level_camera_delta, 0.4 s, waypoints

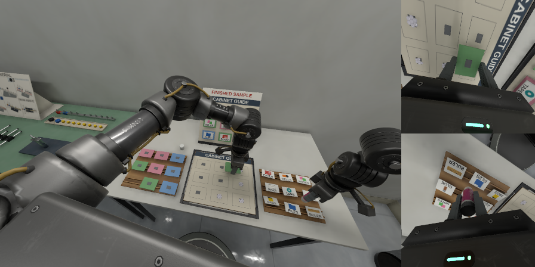R 417 533 176, 0 100 0, -87 0 -49, 25. L 158 587 329, 0 100 -1, 18 1 98, 51. Base. Head 16 47. Camera 637, 0 73 68, 100 0 0

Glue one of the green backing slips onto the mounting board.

R500500500500500500475 L546525504501501499496 B500500500
